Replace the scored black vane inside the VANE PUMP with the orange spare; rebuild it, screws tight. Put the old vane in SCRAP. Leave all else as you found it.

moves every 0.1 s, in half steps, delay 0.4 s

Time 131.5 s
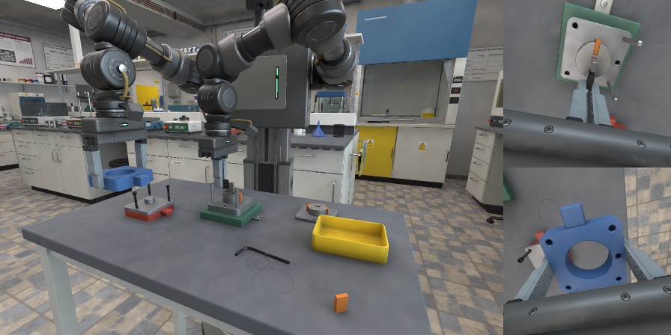C513 R430539378500600500456500410092e398444425 L478550407500600500457500410005e528455384

L598504441
L598508441e608502482
L597514442e603504489
L594518442e598510494
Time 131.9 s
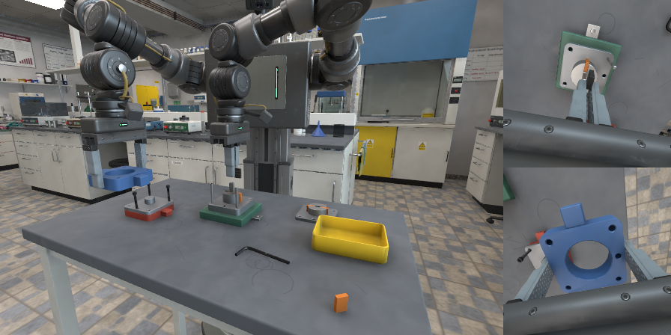C513 R430539378500600500456500410092e398444425 L486543402500600500456500410005e541450380

L594524442e598518497
L594526442e596520501
L596528443e590518507
L594526445e586520511
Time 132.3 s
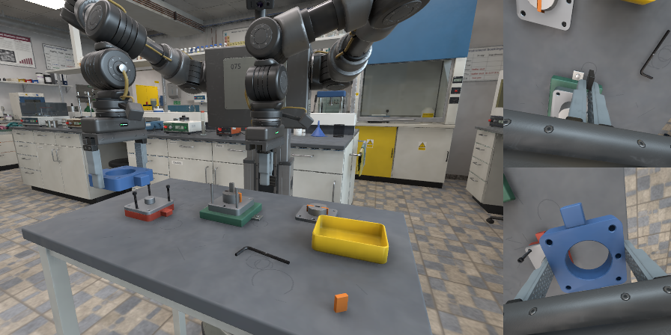C513 R430539378500600500456500410092e398444425 L508544388500600500457500410005e563451376

L588524447e578518514
L571520456e559514512
L551514470e537510509
L527506485e523502506
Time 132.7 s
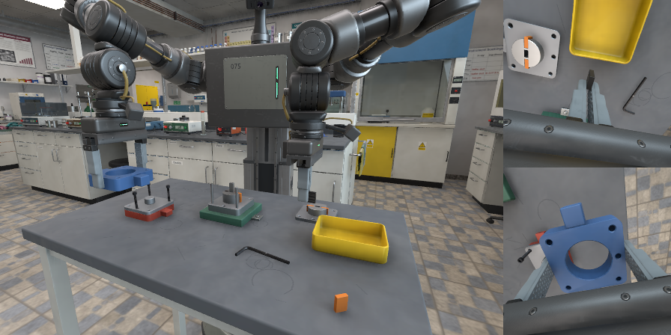C513 R430539378500600500456500410092e398443425 L528550375500600500456500410005e583455377

hold
hold
hold
hold
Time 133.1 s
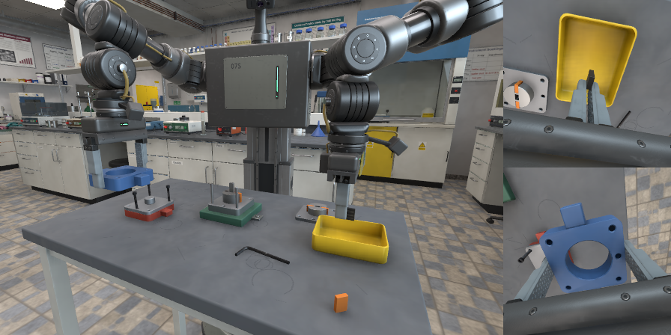C513 R430539378500600500456500410092e398443425 L542554366500600500457500410005e595458379

hold
L499514501
L499532501
L501548501
